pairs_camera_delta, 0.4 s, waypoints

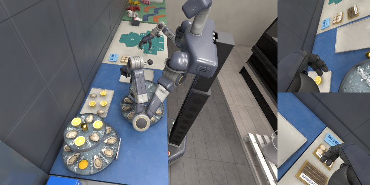R 61 -415 1391, -6 69 72, -100 -2 -7, 59, tips 15 10 124, 24 83 125, 6 83 125, -10 40 66, -21 39 60. L -60 -93 969, -7 67 74, 40 69 -60, 43, tips 14 -18 124, 24 -76 125, 6 -76 125, -10 -40 66, -21 -39 59. Base. Camera 910, 6 -68 -73

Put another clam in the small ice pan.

R: position x=+3 y=+2 z=-7 rotation rx=+0.5 ry=-0.2 rz=+0.2 index index_x=+0 index_y=+0 index_z=+0 middle middle_x=+0 middle_y=+0 middle_z=+0 ring ring_x=+0 ring_y=+0 ring_z=+0 little little_x=+0 little_y=+0 little_z=+0 | L: position x=+2 y=+4 z=-5 rotation rx=+0.5 ry=-0.3 rz=+0.2 grip=-1 thumb thumb_x=+0 thumb_y=-1 thumb_z=+0 index index_x=+0 index_y=+1 index_z=+0 middle middle_x=+0 middle_y=+0 middle_z=+0 little little_x=+0 little_y=+0 little_z=-1 | base forward=-3 left=+2 turn_left=+0.0
